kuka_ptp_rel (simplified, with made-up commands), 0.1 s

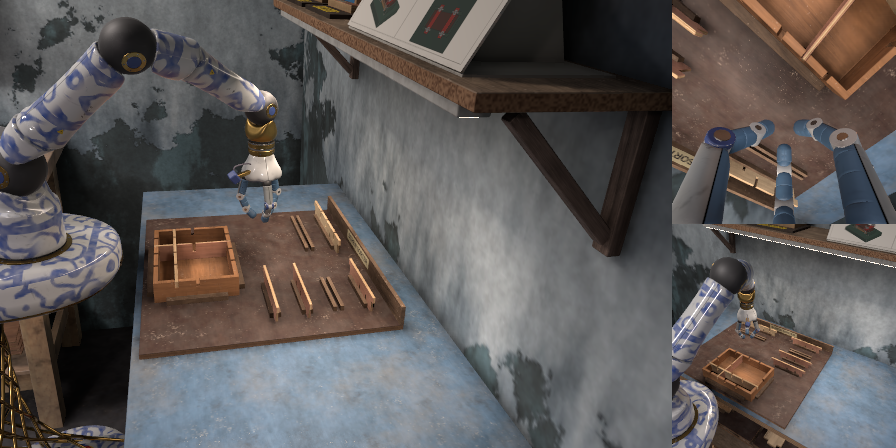R joints 23 41 45 96 -33 57 -66, 546 76 109, 1 1 -100, -17 99 1, 26, tips 0 -21 146, 18 11 147, -18 11 147. Torso joints 566. Base. Camera 359 -1172 666, 26 87 -42, 96 -26 6

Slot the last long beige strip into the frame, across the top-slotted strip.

PTP_REL {A1 -0.44, A2 2.95, A3 1.34, A4 -4.19, A5 -2.12, A6 2.01, A7 -9.48}
GRIP(26.5)
